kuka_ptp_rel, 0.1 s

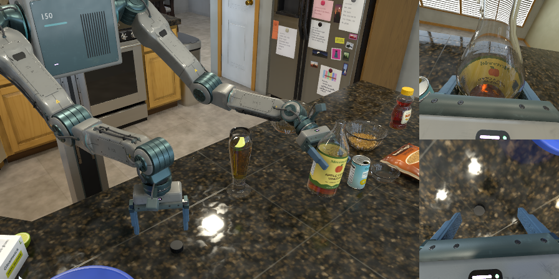R joints 54 -12 47 -7 -101 -140, 765 -101 118, 0 -1 -100, -53 -85 1, 110. L joints 43 19 49 -127 32 -35, 897 426 152, 92 -15 -36, -11 -99 12, 88. Torso joints 915. Camera 1373 -428 771, -67 54 -51, 63 78 -1

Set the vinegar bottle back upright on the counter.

R: PTP_REL {A1 -0.02, A2 -0.04, A3 0.06, A4 -0.05, A5 -0.04, A6 0.02}
R: GRIP(110.0)
L: PTP_REL {A1 1.76, A2 -1.38, A3 -3.41, A4 -2.12, A5 -2.69, A6 -0.59}
L: GRIP(78.3)
